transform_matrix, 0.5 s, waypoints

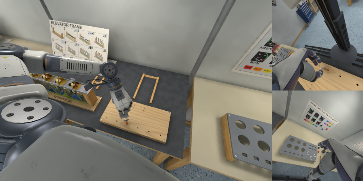R 392 -469 557, 0 0 -100, 100 0 0, 96, tips 15 -12 123, 21 106 124, 4 106 125, -13 107 122, -28 104 102. L 304 262 165, 0 0 -100, 42 91 0, 23, tips 15 -28 124, 24 -66 125, 6 -65 125, -10 -40 66, -21 -39 60. Base. Camera 113 42 703, 51 34 -79, 56 -83 0
right matrix: 0.001 1.000 -0.001 0.392 1.000 -0.001 -0.001 -0.469 -0.001 -0.001 -1.000 0.557; gripper: 0.096; thumb: 0.015 -0.012 0.123; index: 0.021 0.106 0.124; middle: 0.004 0.106 0.125; ring: -0.013 0.107 0.122; little: -0.028 0.104 0.102
left matrix: -0.907 0.421 -0.004 0.304 0.421 0.907 0.001 0.262 0.004 -0.001 -1.000 0.165; gripper: 0.023; thumb: 0.015 -0.028 0.124; index: 0.024 -0.066 0.125; middle: 0.006 -0.065 0.125; ring: -0.010 -0.040 0.066; little: -0.021 -0.039 0.060
base: 0.000 0.000 0.000

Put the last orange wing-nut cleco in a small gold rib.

right matrix: 0.001 1.000 0.000 0.392 1.000 -0.001 0.000 -0.470 0.000 0.000 -1.000 0.556
left matrix: -0.827 0.563 -0.004 0.310 0.563 0.827 -0.002 0.239 0.002 -0.004 -1.000 0.143; gripper: 0.022
